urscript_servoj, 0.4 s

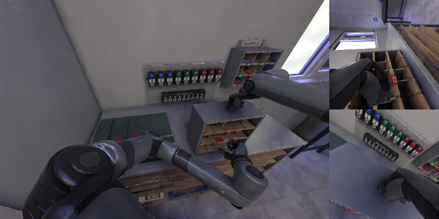R joints 101 32 -89 67 104 -56 15, 687 34 279, -14 -7 -99, 76 63 -16, 0, tips 36 64 99, 25 45 64, 6 40 65, -13 37 59. L joints 48 20 -76 102 -15 -102 36, 544 -3 162, 45 67 -59, -88 46 -14, 22, tips 14 -20 123, 26 -74 125, 6 -44 75, -13 -40 67. Torso joints 725. Base. Head 37 38. Camera 113 51 644, 63 47 -61, 60 -80 0
servoj([1.7586, 0.5637, -1.5601, 1.1625, 1.8129, -0.9790, 0.2610]) # right
rq_move(255) # right
set_thumb([0.036, 0.064, 0.099]) # right
set_index([0.025, 0.045, 0.064]) # right
set_middle([0.006, 0.040, 0.065]) # right
set_ring([-0.013, 0.037, 0.059]) # right
servoj([0.8453, 0.3569, -1.3184, 1.7735, -0.2674, -1.7753, 0.6357]) # left
rq_move(195) # left
set_thumb([0.014, -0.020, 0.123]) # left
set_index([0.026, -0.074, 0.125]) # left
set_middle([0.006, -0.044, 0.075]) # left
set_ring([-0.013, -0.040, 0.067]) # left
set_torso([0.725])
set_base([0.000, 0.000, 0.0000])
set_head([0.6409, 0.6628])

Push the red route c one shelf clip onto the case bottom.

servoj([1.7357, 0.5255, -1.5814, 1.1244, 1.8119, -0.9993, 0.2394]) # right
set_thumb([0.036, 0.044, 0.117]) # right
set_index([0.025, 0.044, 0.064]) # right
set_ring([-0.013, 0.037, 0.060]) # right
servoj([0.6522, 0.1682, -1.1316, 1.8704, -0.5190, -1.9995, 0.1995]) # left
rq_move(164) # left
set_thumb([0.016, -0.011, 0.124]) # left
set_index([0.026, -0.081, 0.125]) # left
set_torso([0.724])
set_base([0.000, 0.000, -0.0006])
